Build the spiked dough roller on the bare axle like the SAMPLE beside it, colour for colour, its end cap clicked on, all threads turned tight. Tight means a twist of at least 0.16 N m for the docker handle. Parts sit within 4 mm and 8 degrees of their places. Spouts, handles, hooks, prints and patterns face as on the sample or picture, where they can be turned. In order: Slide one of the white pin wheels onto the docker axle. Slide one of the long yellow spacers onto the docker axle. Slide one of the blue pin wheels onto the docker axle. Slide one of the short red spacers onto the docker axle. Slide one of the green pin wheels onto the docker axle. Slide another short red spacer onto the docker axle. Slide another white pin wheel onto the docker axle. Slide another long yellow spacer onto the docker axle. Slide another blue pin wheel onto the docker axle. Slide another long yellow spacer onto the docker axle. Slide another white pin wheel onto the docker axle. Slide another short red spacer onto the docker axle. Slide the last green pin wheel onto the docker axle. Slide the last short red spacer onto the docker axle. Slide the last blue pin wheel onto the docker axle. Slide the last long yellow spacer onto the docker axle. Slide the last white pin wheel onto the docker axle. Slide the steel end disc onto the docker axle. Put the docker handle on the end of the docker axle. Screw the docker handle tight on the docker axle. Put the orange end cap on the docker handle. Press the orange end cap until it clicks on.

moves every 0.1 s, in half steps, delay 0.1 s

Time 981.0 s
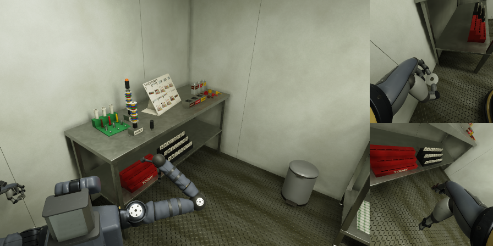C528 R469735521500600500517500599096t515488623i521606624m504606625r487607622l472604602e523733465 L272744478537593504509501400018t519476607i517430608m506455561r490456555l478458550e260725376

R500458500e500458500 L500458500e500458500
R500460500e500460500 L500460500e500458500
R500460500e500460500 L500458500e500458500
R500460500e500458500 L500458500e500458500
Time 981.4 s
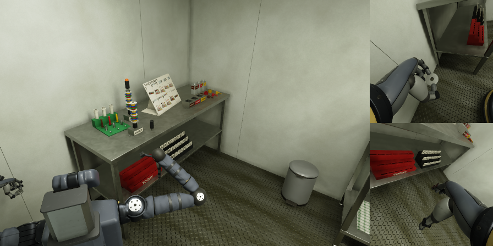C528 R469725521500600500517500599096t515488623i521606624m504606625r487607622l472604602e523724465 L272734478537593504509501400018t519476607i517430608m506455562r490456556l478458550e260716377

R500462500e500458498 L500460500e500458498
R500460500e500460500 L500460500e500460500
R500460500e500460500 L500460500e500460500
R500462500e500460498 L500462500e500458498
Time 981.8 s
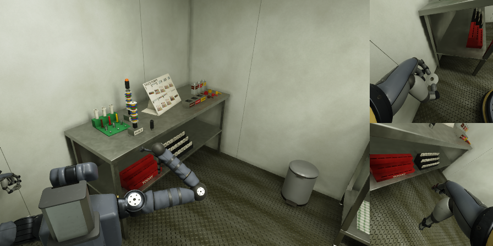C528 R469716521500600500517500599096t515488623i521606624m504606625r487607622l472604602e523715465 L272725478536593504509501400018t519476607i517430608m506455562r490456556l478458550e260707376

R500458500e500460500 L500458500e500460500
R500458500e500460500 L500458500t499489496i502511495r500501500e500460500
R500460500e500460498 L500460500e500458500
R500458500e500458500 L500458500e500458500
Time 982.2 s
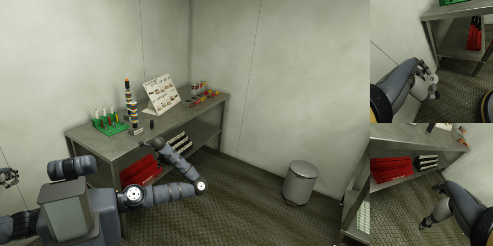C528 R469707521500600500517500599096t515488623i521606624m504606625r487607622l472604602e523705465 L272716478537593504509501400018t519476607i517430608m506455562r490457556l478458550e260698377

R500456498e500456502 L500454500e500458500
R500458500e500458500 L500458500e500458500
R500460500e500460500 L500462500e500458500
R500458500e500458500 L500458500e500460500
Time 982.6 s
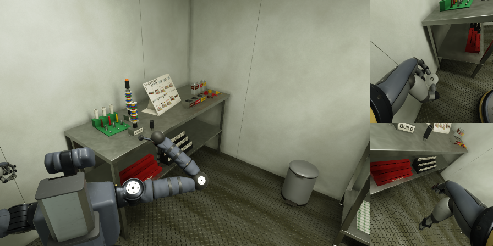C528 R469698521500600500517500599096t515488623i521606624m504606625r487607622l472604602e523696465 L272707478537593504509501400018t518476607i517431608m506455562r490457556l478458550e260688377

R500460500e500458498 L500458500e500458500
R500458500e500458500 L500458500e500458500
R500460500e500460498 L500460500e500456498
R500460500e500458498 L500458500e500456498
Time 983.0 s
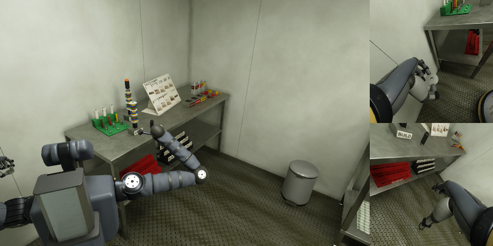C528 R469689521500600500517500599096t515488623i521606624m504606625r487607622l472604602e523687465 L272697478537593504509501400018t518476607i517431608m506455562r490457556l478458550e260679377

R500454500e500456500 L500454500e500458500
R500454500e500456500 L500454500e500458500
R500458500e500458500 L500458500e500456498
R500458500e500458500 L500458500e500458500
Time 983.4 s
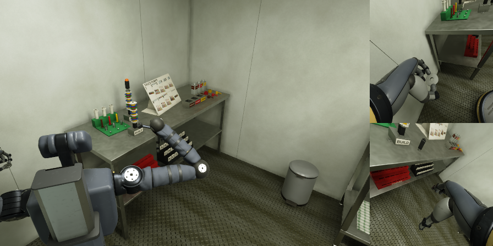C528 R469679521500600500517500599096t515488623i521606624m504606625r487607622l472604602e523677465 L271688478537593504509501400018t518476607i517431608m506455562r490457556l478458550e260669377

R500456498e500458500 L500456500e500458500
R500458498e500458500 L500456500e500458500
R500460500e500460500 L500460498e500458498
R500462500e500460498 L500460500e500458498
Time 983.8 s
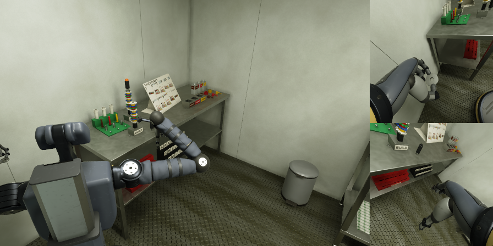C528 R469670521500600500517500599096t515488623i521606624m504606625r487607622l472604602e523668465 L272678478537593504509501400018t518476607i517431608m506455562r490457556l478458550e260660377

R500458500e500458500 L500456500t499489495e500458500
R500458500e500458500 L500458500e500458500
R500460500e500458498 L500460500e500458498
R500464500e501460496 L500464500e501454496
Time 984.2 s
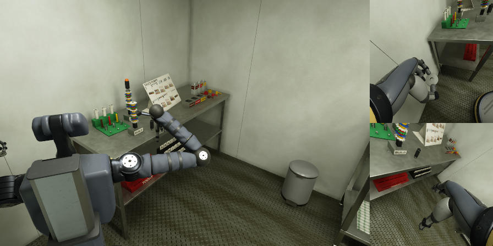C528 R469660521500600500517500599096t515488623i521606624m504606625r487607622l472604602e523658465 L271669478537593504509501400018t517476607i517431608m506455562r490457556l478458550e260650376

R500470500e502464492 L500470500e503450495
R502478500e501472494 L500476500e503462497
R502484500e500482498 L500484500e500480498
R500488500e500490502 L500490500e500492500
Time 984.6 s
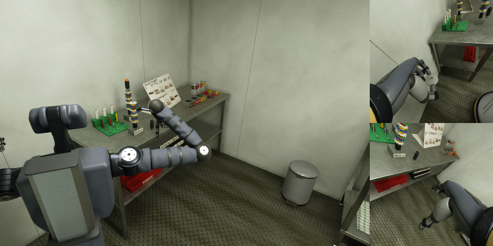C528 R469655521500600500517500599096t515488623i521606624m504606625r487607622l472604602e523651463 L271663478536593504509501400018t517476607i517431608m506455562r490457556l478458550e260640376

hold
hold
hold
hold
R500496500 L500494500
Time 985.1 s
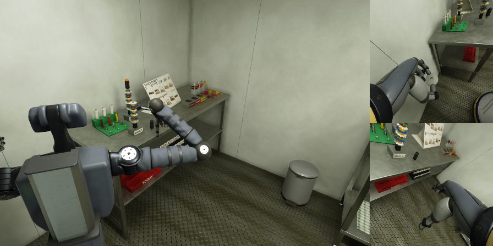C528 R469654521500600500517500599096t515488623i521606624m504606625r487607622l472604602e523649463 L271662478536593504509501400018t517476607i517431608m506455562r490457556l478458550e260639376

R500486500e500486500 L500486498e500488500
R500474500e500474500 L500474500e500472498
R500464500e500464500 L500462500e500464500
R500456498e499460506 L500454500e497468503
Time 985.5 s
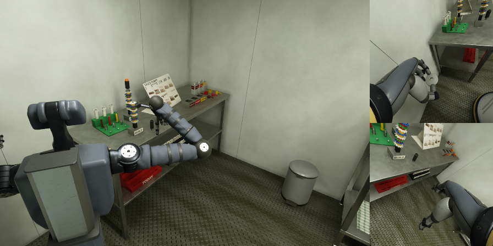C528 R469649521500600500517500599096t515488623i521606624m504606625r487607622l472604602e523646464 L271658478536593504509501400018t517476607i517431608m506455562r490457556l478458550e260637376

R500450500e498456508 L500448500e497470505
R500454500e500456502 L500454500e500462502
R500460500e500460500 L500460500e500460500
R500460500e500462502 L502460499e500464502
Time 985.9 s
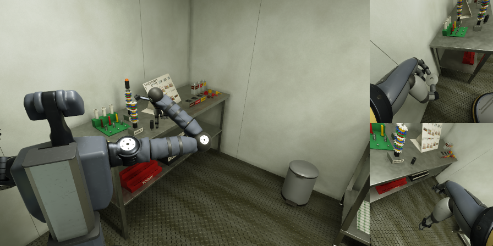C528 R469639521500600500517500599096t515488623i521606624m504606625r487607622l472604602e523637464 L271648478537593504509501400018t517476607i517431608m506455562r490457556l478458550e260629376

R500462500e500462500 L500462500e500464500
R500464500e500464498 L500466500e500460498
R500462500e500462498 L500462500e500460500
R500458500e500458500 L500456500e500460502
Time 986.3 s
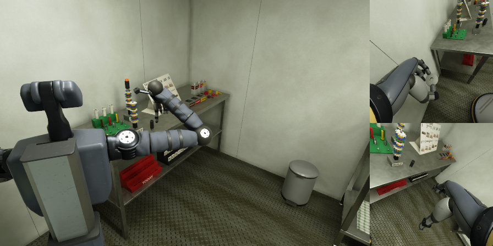C528 R469631521500600500517500599096t515488623i521606624m504606625r487607622l472604602e523629465 L272639478537593504509501400018t517476607i517431608m506455562r490457556l478458550e260621376

R500458500e500458500 L500458500e500458500
R500460500e500460498 L500462500e500456498
R500458500e500458498 L500458500e500456500
R500456498e500456500 L500454500e500456500
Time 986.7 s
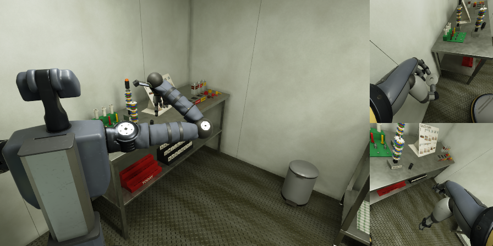C528 R469621521500600500517500599096t515488623i521606624m504606625r487607622l472604602e523619465 L272630478537593504509501400018t517476607i517431608m506455562r490457556l478458550e260611376

R500456498e500458500 L500456500e500458500
R500462500e500460498 L500462500e500456498
R500474500e502464490 L500472500e504450493
R500486500e502480492 L500486500e503466497
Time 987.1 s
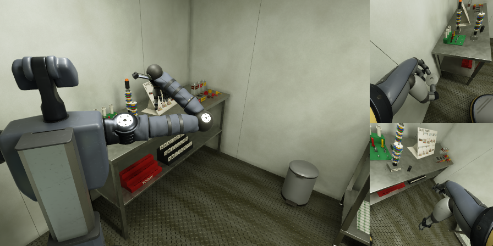C528 R469613521500600500517500599096t515488623i521606624m504606625r487607622l472604602e523610464 L272621478537593504509501400018t517476607i517431608m506455562r490457556l478458550e260602376

Le500492498
hold
L500498500
hold
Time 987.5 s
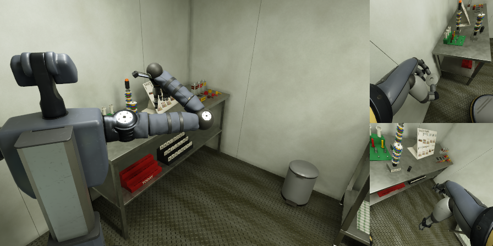C528 R469612521500600500517500599096t515488623i521606624m504606625r487607622l472604602e523607463 L272620478536593504509501400018t517476607i517431608m506455562r490457556l478458550e260597376

hold
B500500498
B500500493
B500500486
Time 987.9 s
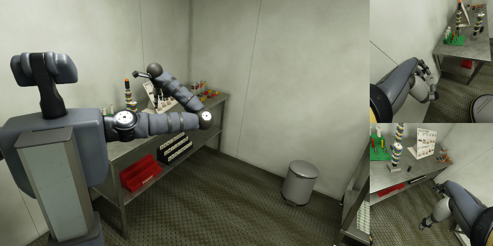C528 R469612521500600500517500598096t515488623i521606624m504606625r487607622l472604602e523607463 L272620479537593504508501400018t517476607i517431608m506455562r490457556l478458550e260597376

R502500500 B500500478
B500500470
R502500499 L502498500 B500500463
R502500499 B500500457
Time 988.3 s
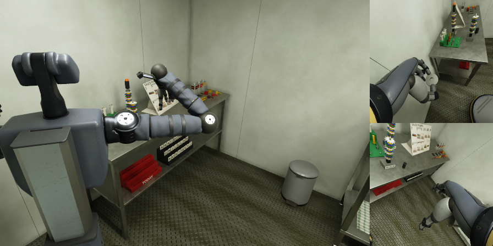C528 R478612515500600500525500597096t515488623i521606624m504606625r487607622l472604602e527607455 L278620488537593501501501400018t517476607i517431608m506455562r490457556l478458550e259597384

B500500451
L502500500 B500500445
B500500440
R502500499 Lt499489497 B500500435
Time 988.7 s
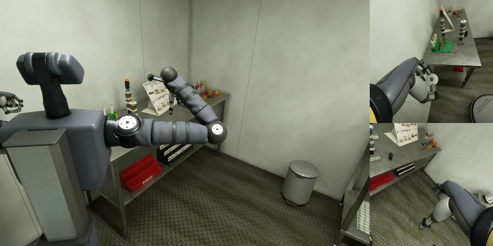C528 R494612501500600500540500592096t515488623i521606624m504606625r487607622l472604602e532607435 L292620506536593495485501401018t517476607i517431608m506455562r490457556l478458550e257598406

B500500431
L500498500 B500500427
B500500424
B500500421
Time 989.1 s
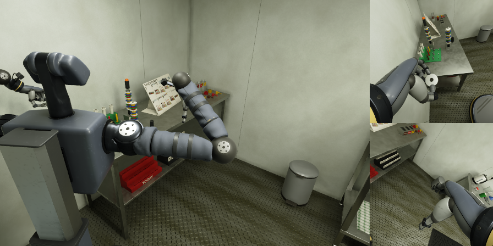C528 R512612477500600500559500581096t515488623i521606624m504606625r487607622l472604602e535607405 L316620526534593487464501407018t515476607i517431608m506455562r490457556l478458550e260598435

L502498500 B500500419
Lt502489495 B500500418
B500500418
B500500419
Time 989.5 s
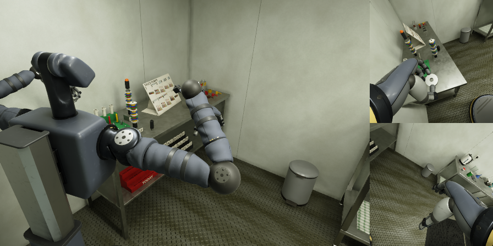C528 R526612446500600500577500564096t515488623i521606624m504606625r487607622l472604602e530607371 L349620543530593479442500419018t515476607i517431608m506455562r490457556l478458550e271599469

B500500419
B500500421
B500500423
B500500426
